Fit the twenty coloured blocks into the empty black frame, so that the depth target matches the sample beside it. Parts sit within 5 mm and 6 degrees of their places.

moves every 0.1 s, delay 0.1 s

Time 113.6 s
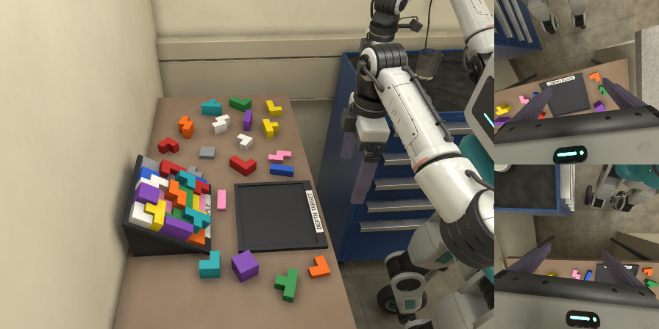C542 R585640477500600500496500400128e641568527 L557638392500600500496500400128e577595323

hold
B504500494
B515500479
B526499463
L497502502 B531499456
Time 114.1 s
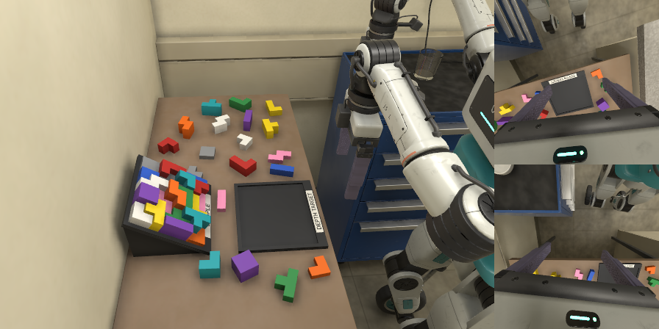C542 R584640482500600500490500401128e643568529 L551638398500600500490500400128e567595329

R499501502 B527499461
B516499478
B509500494
R502499498 L502498498 B515500501
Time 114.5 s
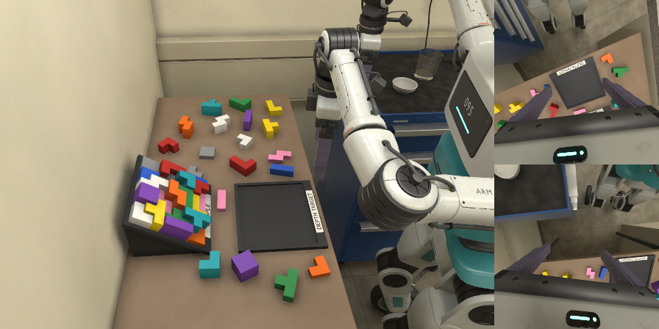C542 R582640490500600500482500402128e644568531 L542638409500600500483500402128e553595338

B530500501
B544500500
B552500499
B553500499
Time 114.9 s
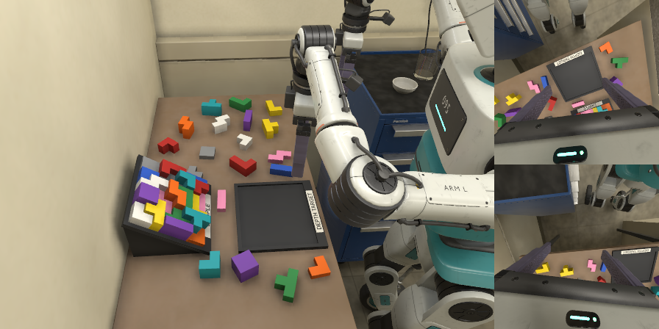C542 R564641492500600500482500402128e627568534 L524638412500600500483500401128e536595341

B548500500
L501500500 B537500500
B523500500
B508500502
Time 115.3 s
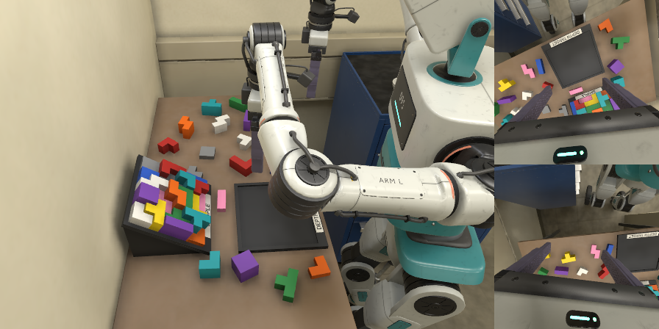C542 R547641495500600500482500402128e610568537 L507639415501600500483500402128e519595344

B502500512
B505500527
R498500499 B511501543
R496501499 L497502499 B515501556
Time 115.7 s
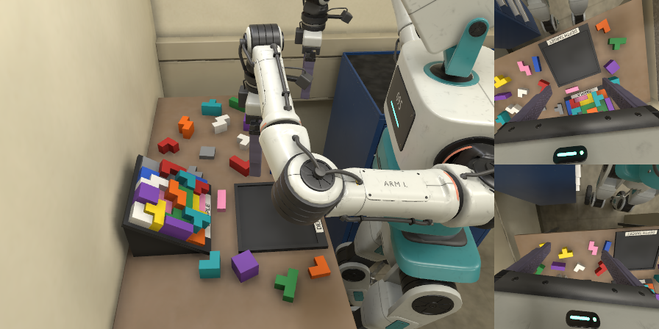C542 R539640490500600500490500401128e597568537 L505638406500600500490500400128e522595337

L499501498 B517501563
B517501564
B516501560
B514500551
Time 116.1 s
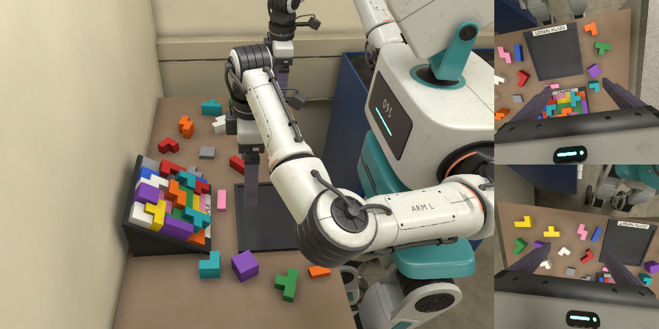C542 R517640473500600500509500400128e565567530 L500638385500600500510500400128e530595320

B510500539
B506500523
L501499501
R501500501 L500499502
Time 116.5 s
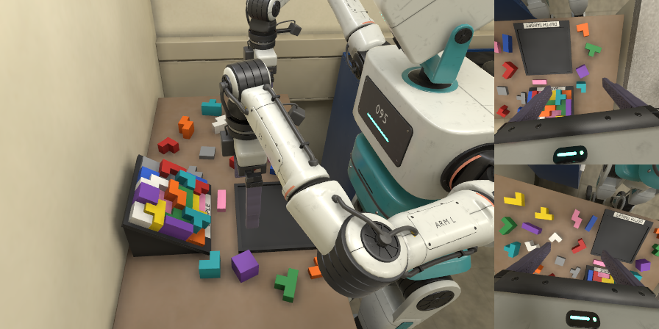C542 R509640465500600500517500402128e553567526 L500638376500600501518501402128e535595313

hold
L500500500
hold
R500500500
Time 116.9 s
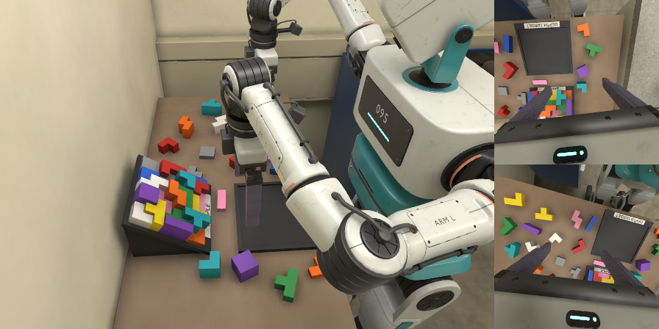C542 R510640466500600500517500401128e553567527 L500638376500600500518500402128e535595314

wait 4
R500500501
R499499504500501500500
R498499508500503501500
R498498511501504501500e508500503
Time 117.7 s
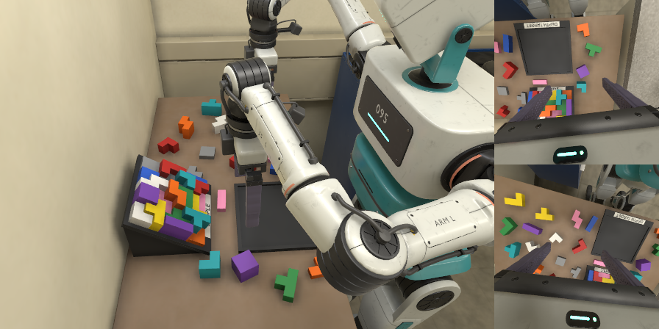C542 R509640467500600500516500401128e554569528 L500638376500600500518500402128e535595314

R498498513501504501500e510498503
R497497515501505502500e512500505
R498497518501506502500e513502507
R498498521501507502500e515504508
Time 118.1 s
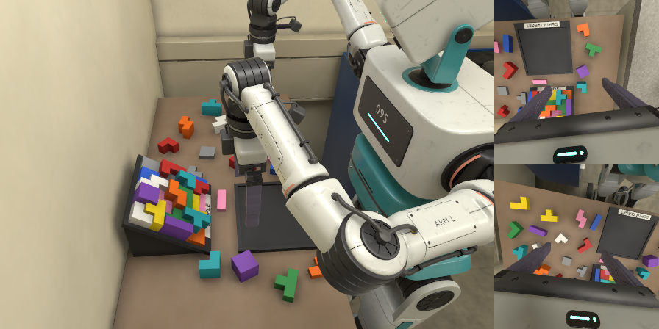C542 R508639473497600501508501400128e560569530 L500638376500600500518500402128e535595314

R498498523500507502500e516506508
R500498523500507502500e517507508
R501499524500508501500e516508508
R501501524500508501500e516510509
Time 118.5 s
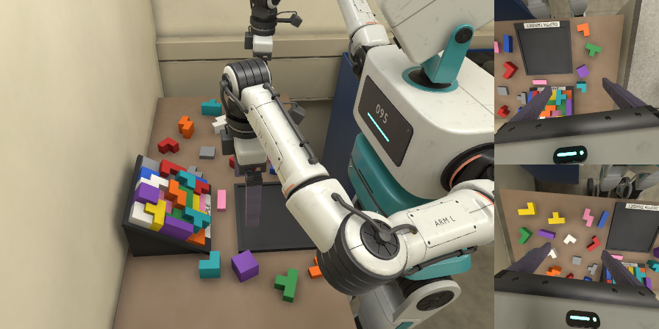C542 R508638485494600501496501400128e567573535 L500638376500600500518500402128e535595314

R502502523499508501500e516512509
R503504522499508501500e515515509
R504506520499507500500e513516508
R504507518498507500500e511517507
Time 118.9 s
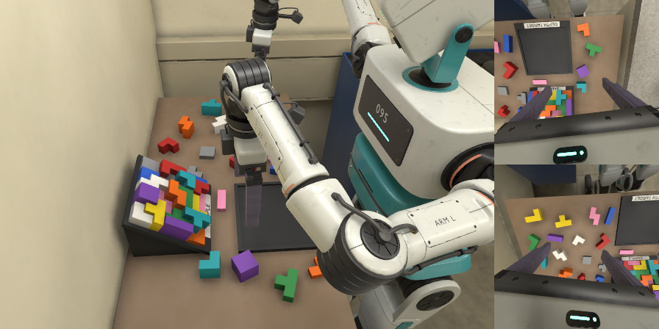C542 R509640494493600499485498401128e574580539 L500638376500600500518500402128e535595314

R503508515498506500500e510518507
R503510513498505499500e506520507
R503511510498504498500e504521507
R502511508498503499500e501521505
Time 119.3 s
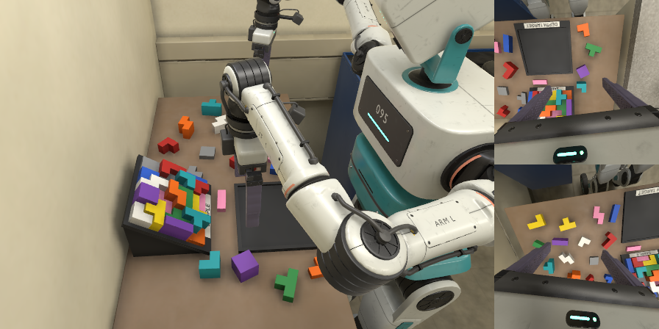C542 R510644500494600495476494403128e578589542 L500638376500600500518500402128e535595314

R502512505498502499500e499521504
R500512502498501498500e496521504
R499511500e493520503
R498510499500499499500e492518502
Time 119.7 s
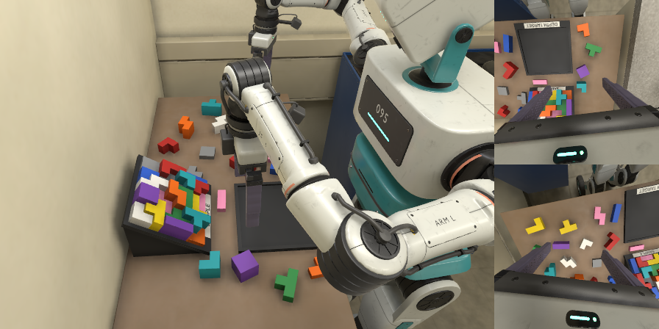C542 R510649502496600492474491404128e577598544 L500638376500600500518500402128e535595314

R498510498500499499500e491516501
R497509497500498498500e488513500
R496507497501498498500e488510500
R496506496501498499500e489508500
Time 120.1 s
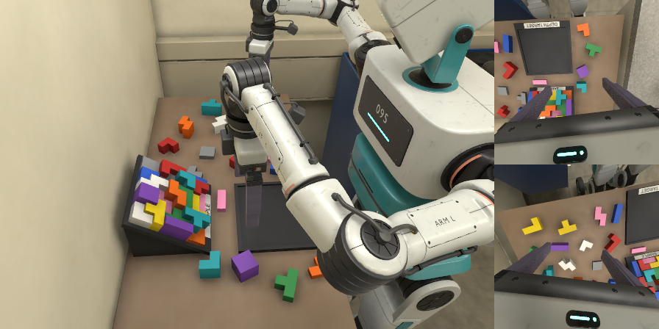C542 R509653501498600492476492403128e572604544 L500638376500600500518500402128e535595314

R496504497502498500500e490507500
R496503498502498500500e490505500
R496503497502498499500e490504499
R496502498503498499500e490502498
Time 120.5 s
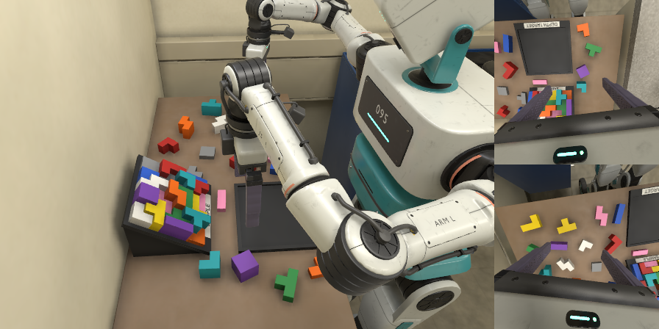C542 R507655499499600495479495402128e568606543 L500638376500600500518500402128e535595314

R497501499503498500500e492501498
R497501499502498500500e494502499
R497501500502498500500
R498500500
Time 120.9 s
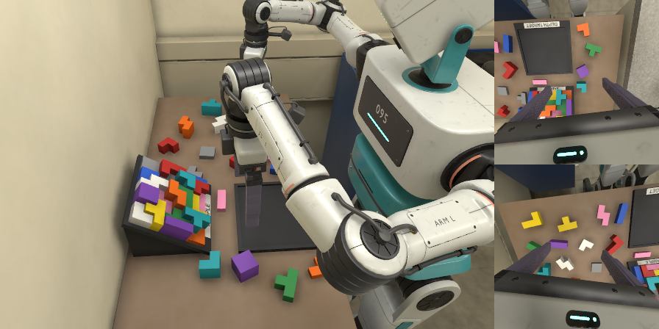C542 R506655499500600498482498402128e564607543 L500638376500600500518500402128e535595314

hold
R499500500501500500500
R499500500
hold
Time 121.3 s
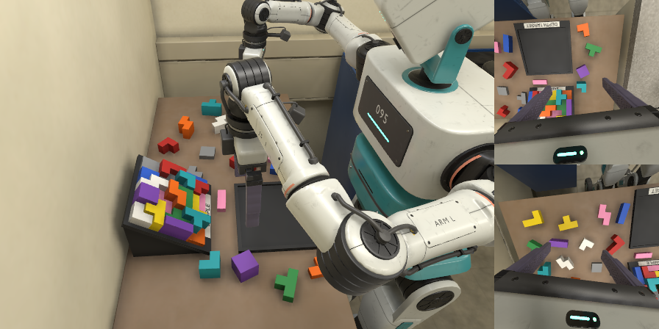C542 R505655499500600500482500402128e563607543 L500638376500600500518500402128e535595314

hold
R500501500 L501500499
R497506498500502500500 L504503495500499500500e505496492
R494513496500506500460 L508506489500498500500e510491485
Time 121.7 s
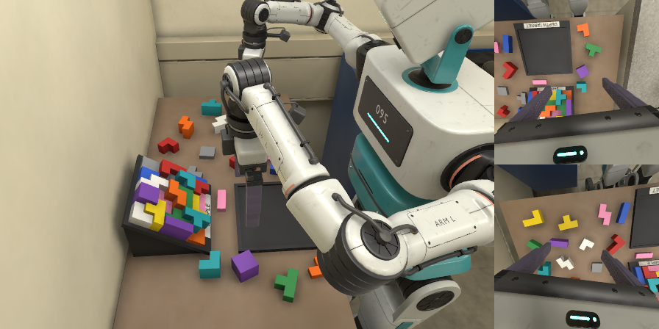C542 R505657498500600500481500402128e563607542 L501639376500600500518500402128e535594313

R489525493500511500460 L514510478500496500500e518489474
R484534491500515500460 L521514470500494500500e523495467
R484535490500516500500 L524516466500493500500
R486531491500514501500 L525517464500493499500
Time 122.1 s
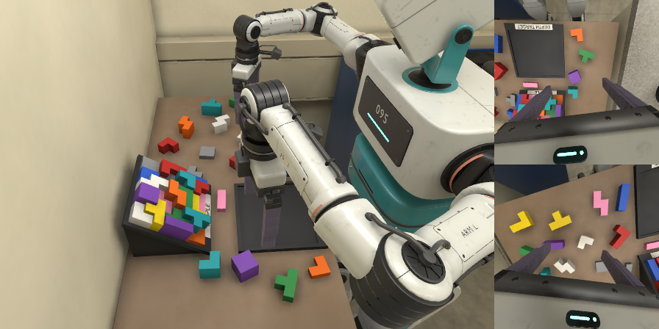C542 R499670495501600500461501408107e557610541 L509645364499600500526500403128e545593299

R490522494500510501460 L526518464500493499500
R494513497500506501460 L526517464500493499500
R497506498499502501471 L526517464500493499500
L526517464500493499500
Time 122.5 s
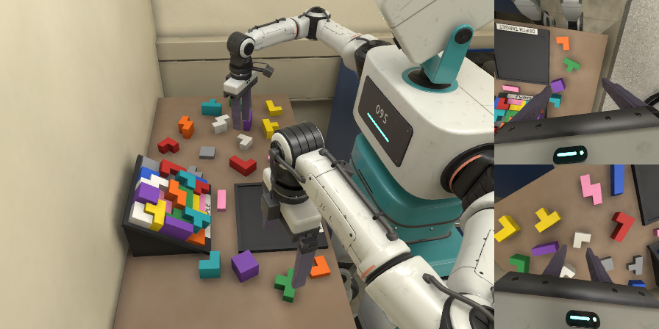C542 R496677493500600500452500412039e555612540 L520653347499600501537501407128e560599284

R500500500500500500500 L525517465499493499500
L525517465499493500500
L523516468499493500500
L520513473500494499500
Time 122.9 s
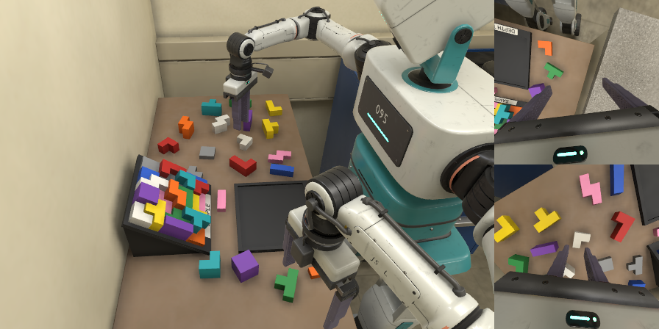C542 R496677493500600500452500412039e554612540 L532660332499600500547501412128e579604275

L513509481
L508506489499498499500
L503503495
hold
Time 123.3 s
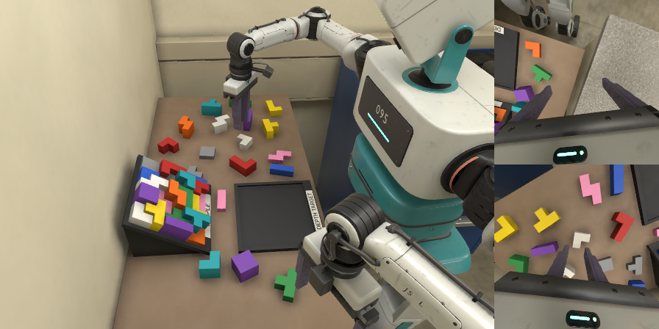C542 R496677493500600500452500412039e555612540 L536663326500600500550500413128e587606272

L500500500500500500500
hold
R500501500
R500511500
R500521500
R500528500
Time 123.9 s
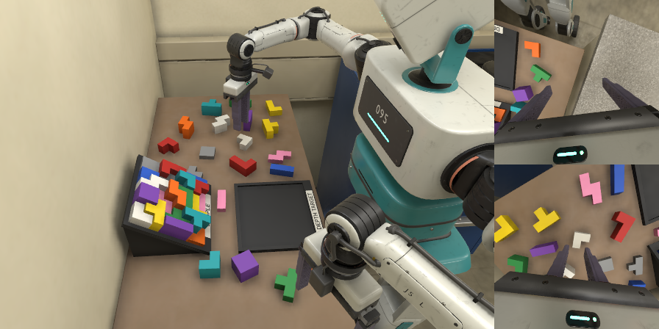C542 R496682493500600500452500412039e554613540 L536663326500600500550500413128e587606272

R500529500
R500523500
R500515500
R500507500
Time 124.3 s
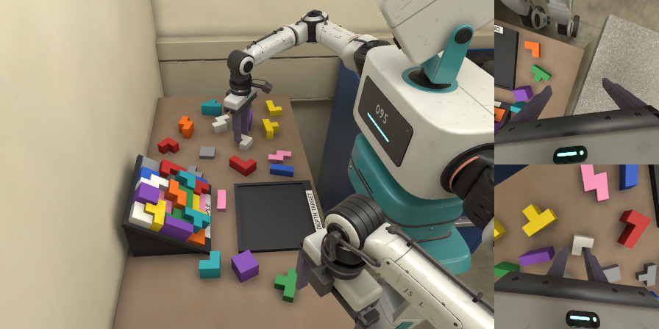C542 R496691493500600500452500412039e554615539 L536663326500600500550500413128e587606272

R500502500
hold
R500500500500500500476
hold
hold
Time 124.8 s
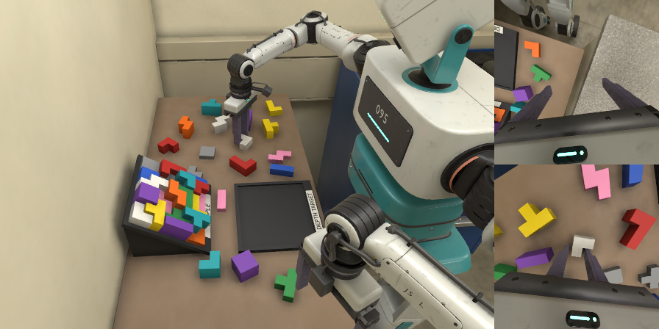C542 R496692493500600500452500412039e554615539 L536663326500600500550500413128e587606272

hold
hold
hold
hold
R500500500500500500490
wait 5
R500488500
R500476498500498500500
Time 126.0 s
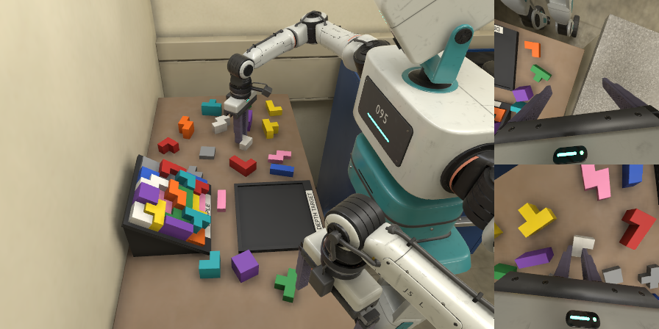C542 R496690493500600500452500412022e554614539 L536663327500600500550500413128e587606272

R501469491500491500500
R502468483500483500500
R503478475500475500500
R503491470500470500500
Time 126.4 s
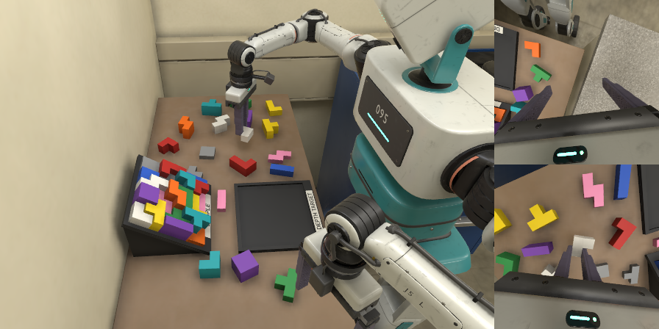C542 R496679487499600500469499405022e551614538 L536663326500600500550500413128e587606272

R503498468500468500500
R503499468500467500500e478504488
R503500468500467500500
R504500468500468500500
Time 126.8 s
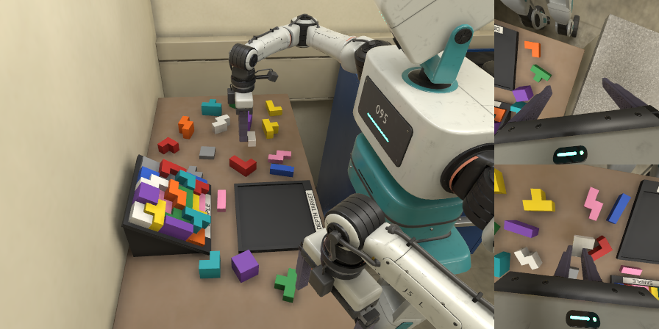C542 R498677473500600500519500402022e541617533 L536663327500600500550500413128e587606272

R504500468500468500500
R503500468500468500500
R503500468500468500500
R503500468500468500500
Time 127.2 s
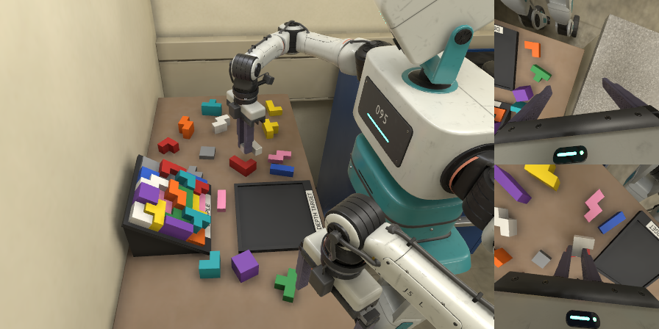C542 R499677459500600500564500423022e531620525 L536663326500600500550500413128e587606272

R504500468499468500500
R503500468499468500500
R503500468500467500500e479500475
R503500467500467500500
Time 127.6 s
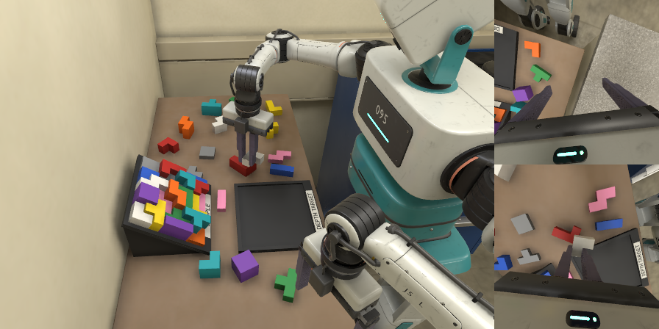C542 R501677444500600500593500464022e521621514 L536663327500600500550500413128e587606272

R504500467500468500500
R504500468499468500500
R503500469499468500500
R503500468500468501500
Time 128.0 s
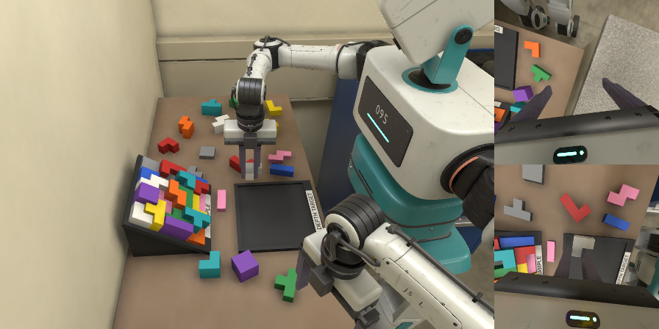C542 R503677430500600500599500514022e514622502 L536663326500600500550500413128e587606272

R503500468500467501500
R503499468499467500500
R503499468499468500500
R504500468500468500500
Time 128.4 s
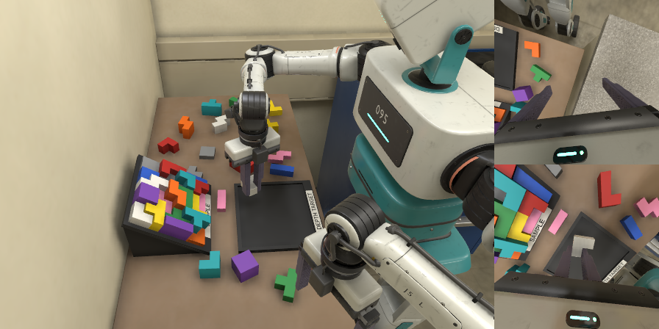C542 R504677416500600500580500561022e508622488 L536663326500600500550500413128e587606272

R504500468500467500500
R503500468499467501500
R503500468499468501500e495493471
R503501468499468500500 Le501497500
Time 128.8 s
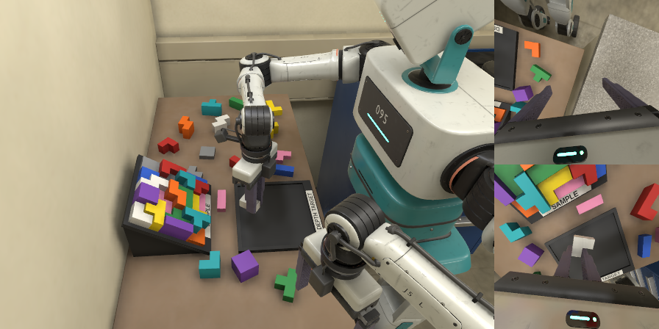C542 R506677401500600500540500592022e505620474 L536663326500600500550500413128e587606272

R503506471499471500500
R503512476499475500500
R502514483499483500500
R501512489500490501500
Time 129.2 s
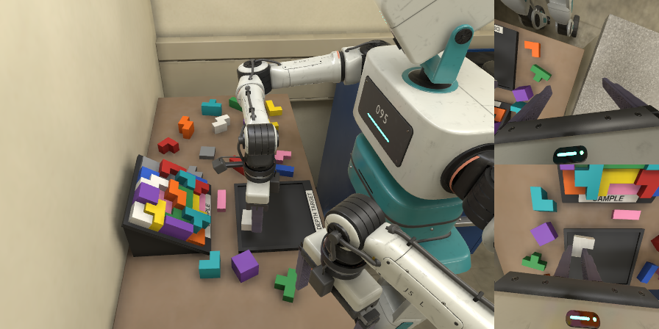C542 R507681389500600500499500600022e505621464 L536663326500600500550500413128e587605272

R501508495500495501500
R500504499
hold
hold
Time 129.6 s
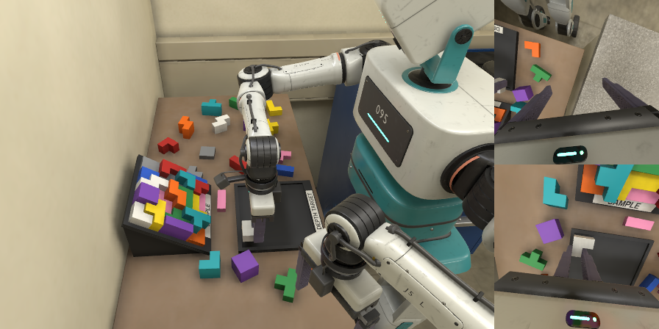C542 R507684387499600500493500600022e506622462 L536663326500600500550500413128e587605272

R500500500
hold
R500502500
R500509500
R500515500500499500500
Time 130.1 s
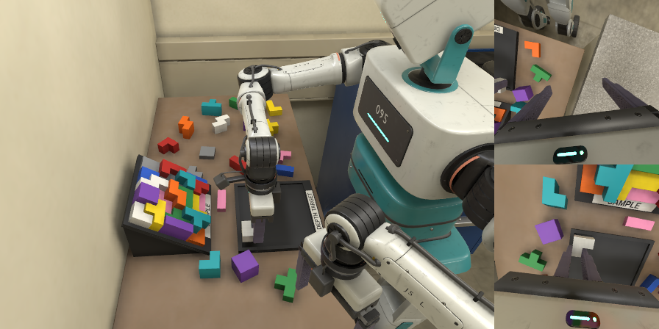C542 R507686387500600500493500600022e506623462 L536663326500600500550500413128e587605272

R500514500
R500510500
R500506500
R500503500
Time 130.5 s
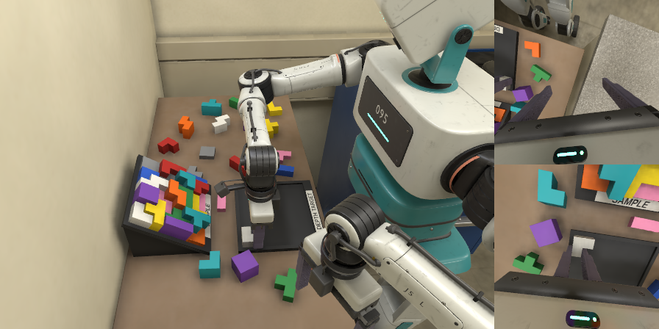C542 R507691387500600500492500600022e506626463 L536663326500600500550500413128e587605272

hold
R500501500
hold
hold
R500501500500500500514
R500501500500500500509
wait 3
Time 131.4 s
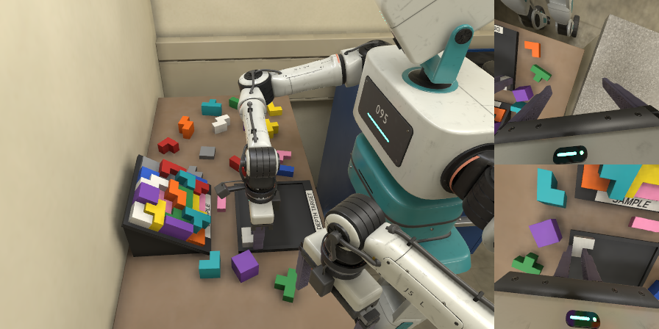C542 R507691387499600500492500600031e506626462 L536663326500600500550500413128e587605272

hold
R500493500
R500482500
R498476504
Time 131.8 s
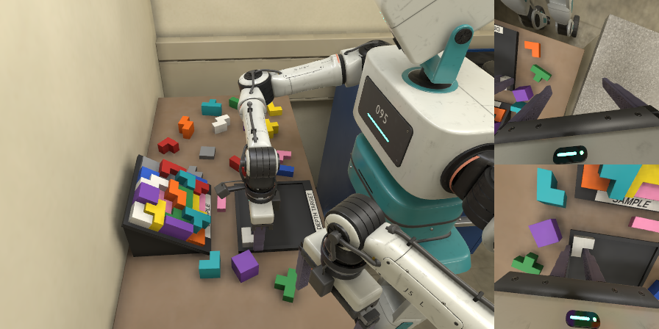C542 R507689387499600500492500600031e506624462 L536663326500600500550500413128e587605272

R494476509
R487482518500501500507
R481492528
R477499535500501499528
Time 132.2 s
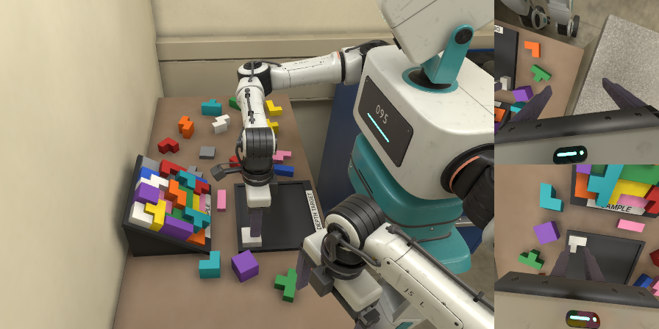C542 R503680393499600500493500600031e505620470 L536663326500600500550500413128e587605272

R475501537
R474500538501501500523
R474500538501502500500
R475500536500502500506
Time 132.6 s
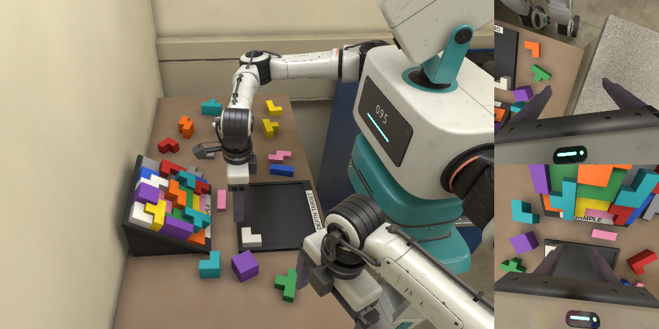C542 R492680410500600500495500600082e507620485 L536663326500600500550500413128e587605272

R478501532
R483502525e505495518
R490503516
R495502508
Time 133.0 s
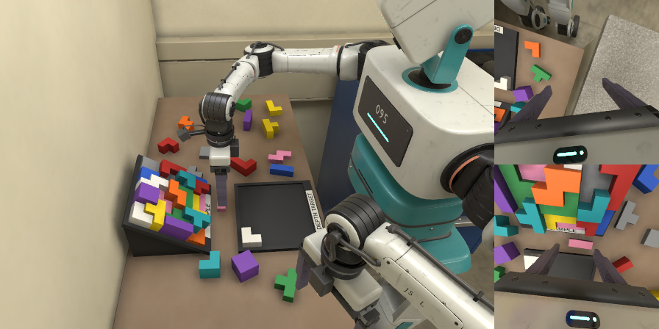C542 R483681423500600499496501600086e510619494 L536663326500600500550500413128e587605272

R498501503
hold
hold
R500509499
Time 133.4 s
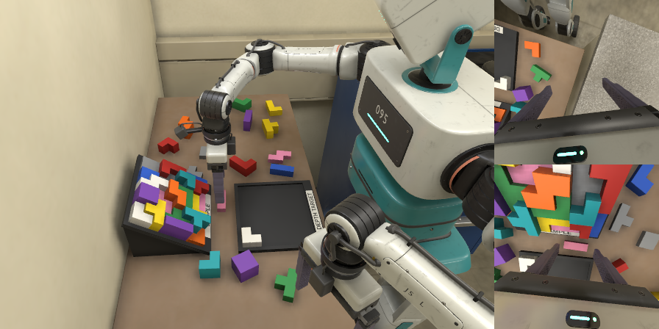C542 R482681424500600500496500600086e510619494 L536663326500600500550500413128e587605272

R500519499
R500524499
R500524499
R500519499
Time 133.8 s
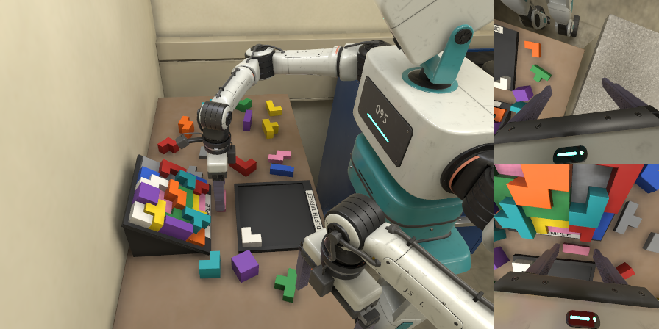C542 R482692424500600500496500600086e510623493 L536663326500600500550500413128e587605272

R500513500
R500506500
R500502500
hold
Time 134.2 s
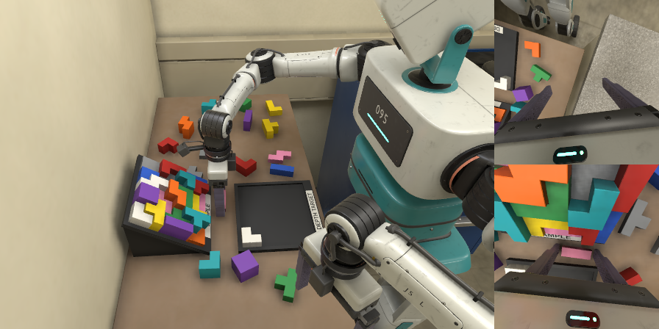C542 R482694424500600500496500600086e511625493 L536663326500600500550500413128e587605272

R500500500500500500476
hold
hold
hold
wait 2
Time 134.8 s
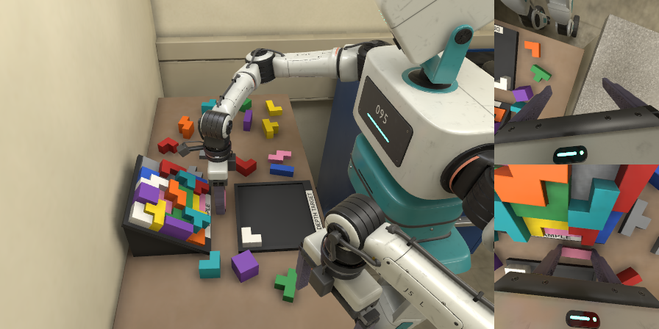C542 R482694424500600500496500600070e511625493 L536663326500600500550500413128e587605272

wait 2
R501488500
R505477500
R518475499
R532478498
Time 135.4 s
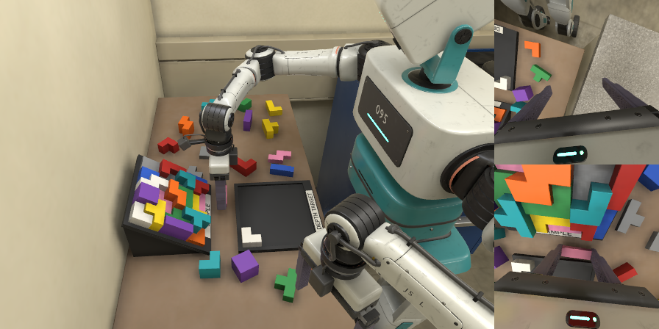C542 R486686423500600500496500600070e511622495 L536663326500600500550500413128e587605272

R543487497
R551496497501499499500
R554500497e501502502
R555501496500499499500e500503499
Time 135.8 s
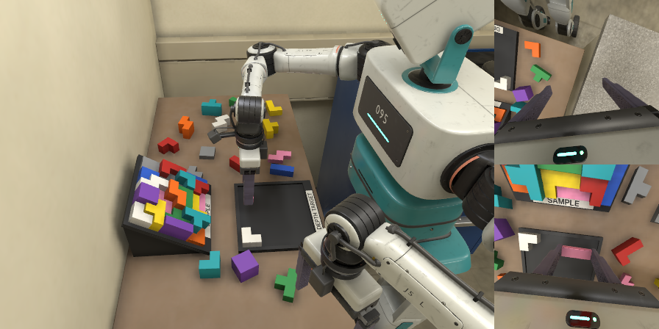C542 R510683422499600500495500600070e511622497 L536663326500600500550500413128e587605272

R555501496500498499500e498503494
R555501496
R549503496
R542506497
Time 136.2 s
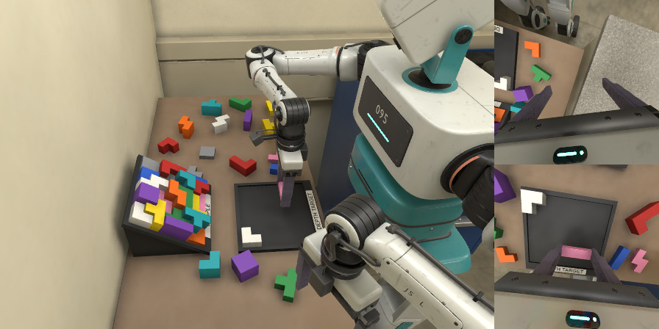C542 R530683421499600500493500600070e510624492 L536663326500600500550500413128e587605272

R529507498500499499500
R518508499
R508506499
R502503499
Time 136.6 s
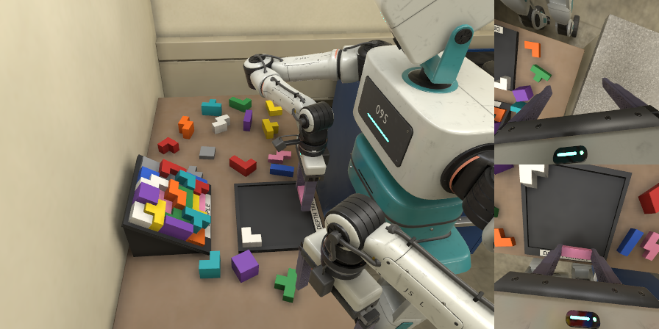C542 R539686420499600500493500600070e510627488 L536663326500600500550500413128e587605272

hold
R500501500
hold
hold
R500506500
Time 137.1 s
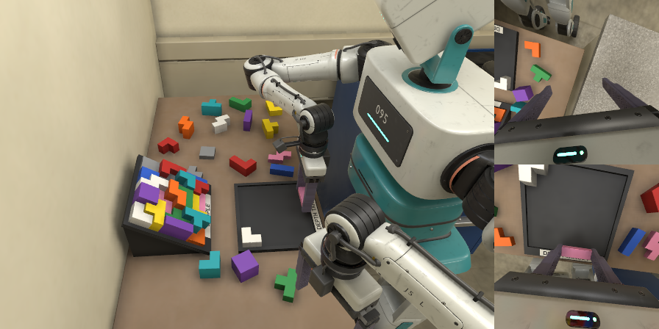C542 R539687420500600500493500600070e510628488 L536663326500600500550500413128e587605272

R500512500
R500512500
R500509500
R500506500
